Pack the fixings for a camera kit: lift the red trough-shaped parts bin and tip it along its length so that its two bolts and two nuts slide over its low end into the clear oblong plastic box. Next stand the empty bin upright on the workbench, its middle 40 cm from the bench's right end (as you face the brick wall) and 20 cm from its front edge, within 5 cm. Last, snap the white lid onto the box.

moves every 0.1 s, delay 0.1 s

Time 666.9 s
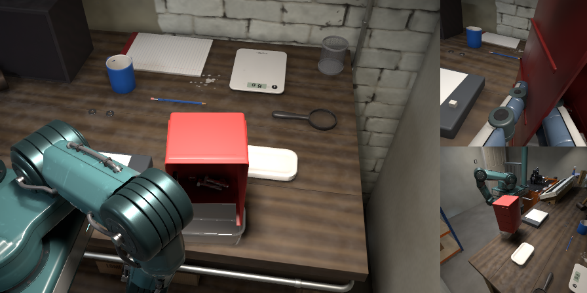C546 R466679399502510599598478500000t500509625i510522633m490517632e472617336

R499498493508499499500
R499498493508499499500
R498498494508500499500
R498498493508500498500
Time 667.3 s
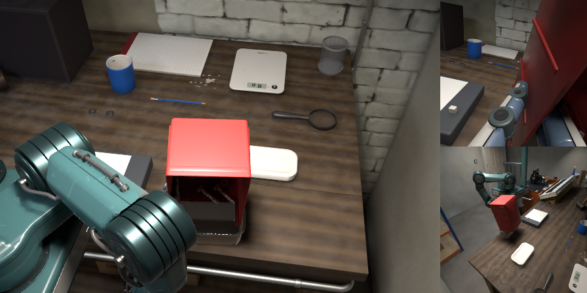C546 R466679397501499600598479498000t500509625i510522633m490517632e473623332

R499499493508500498500
R499499494508500499500
R499499494508500499500
R499499494508500499500
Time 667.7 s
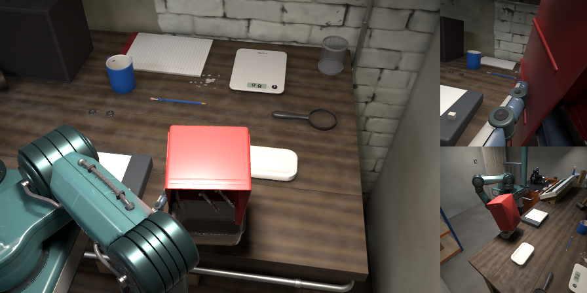C546 R466679394502488599598480496000t500509625i510522633m490517632e473629329

R499499494507500499500
R499499494507500499500
R499500494508500499500
R499500495508500499500
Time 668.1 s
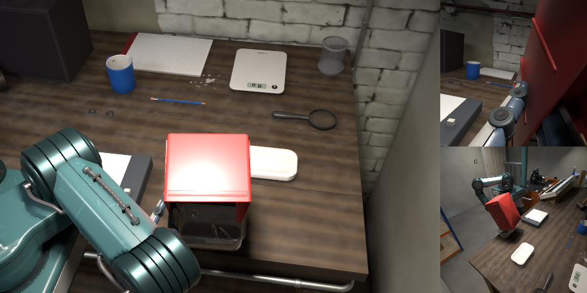C546 R466678392502477597598480494000t500509625i510522633m490517632e474635326

R498500495507500498500
R498500496506500498500e494508507
R499500497504500499500
hold
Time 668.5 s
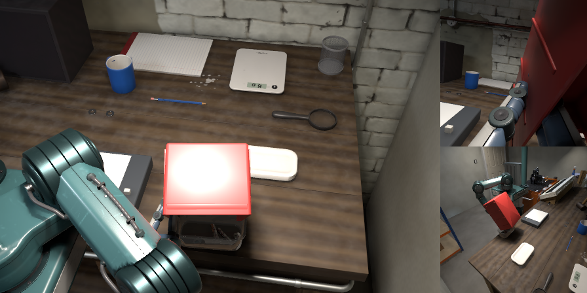C546 R466679390502468595598481492000t500509625i510522633m490517632e473641327

hold
hold
hold
R499497501497500499500
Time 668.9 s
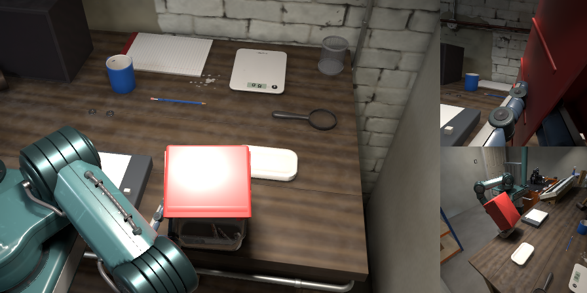C546 R466679389502466594598481491000t500509625i510522633m490517632e473642328

R499495502494500499500
R498494503490499500500
R498493505486499500500
R499491506483500499500
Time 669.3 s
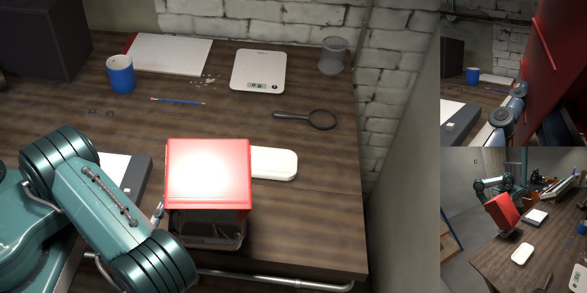C546 R466678390502473596598481493000t500509625i510522633m490517632e472635328

R499491506483500499500
R499492506483499499500
R499492505482499499500
R499493505482499499500
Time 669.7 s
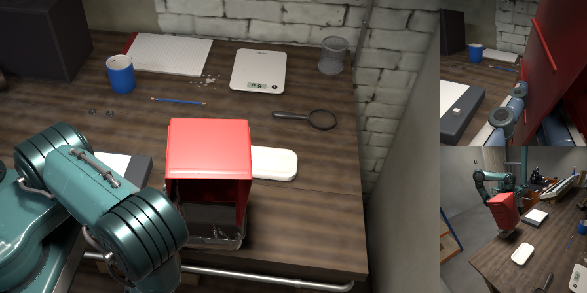C546 R466675394501502600598480500000t500509625i510522633m490517632e470617332

R498494505483499499500
R497494506483499499500
R496493508483499499500
R496491512483499499500
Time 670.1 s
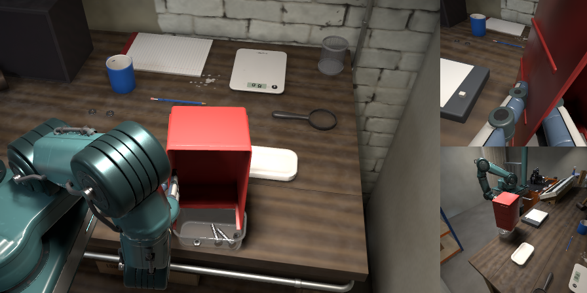C546 R466673397499530595598482507000t500509625i510522633m490517632e464599343

R496490515483499499500e460469549
R495490517483499498500e452473550
R493490518483499498500e456478542
R495492518483499499500e462481536
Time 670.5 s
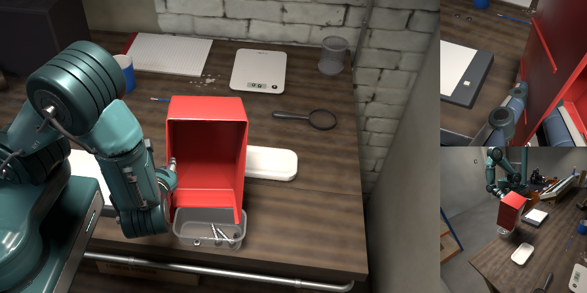C546 R464671403498555583598484513000t500509625i510522633m490517632e449585363

R497493518483500499500e463483532
R497494519483500498500
R496496520483500498500
R495497520483500498500
